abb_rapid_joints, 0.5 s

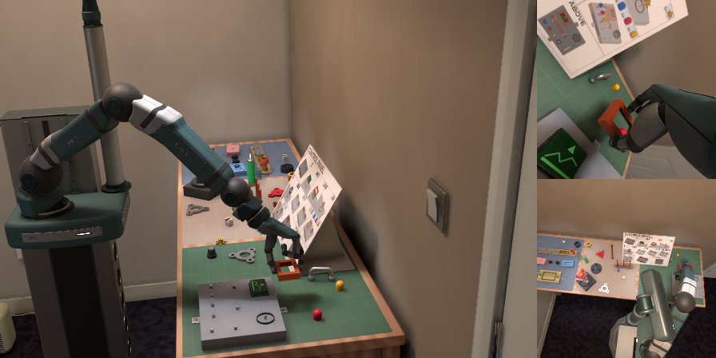R joints -68 47 88 3 -31, 313 629 100, 35 2 -94, -5 100 1, 32, tips 15 15 124, 14 79 125, 6 45 63. Torso joints 656. Base. Camera 1631 442 867, -93 10 -36, 13 99 -4
MoveAbsJ [-68.5,46.7,88.4,3.1,-31.3], vmax, fine, tool0;
g_MoveTo 31.8;
Set_thumb [15.2,14.9,124.3];
Set_index [14.4,78.8,125.3];
Set_middle [6.4,44.6,63.1];
Set_torso [656.1];
Set_base [0.0,0.0,0.0];

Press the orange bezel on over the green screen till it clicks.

MoveAbsJ [-67.8,38.4,106.3,-6.4,-31.7], vmax, fine, tool0;
g_MoveTo 17.0;
Set_thumb [18.1,49.8,114.4];
Set_index [19.1,44.9,115.6];
Set_middle [6.4,44.6,63.5];
Set_base [0.1,0.0,0.0];
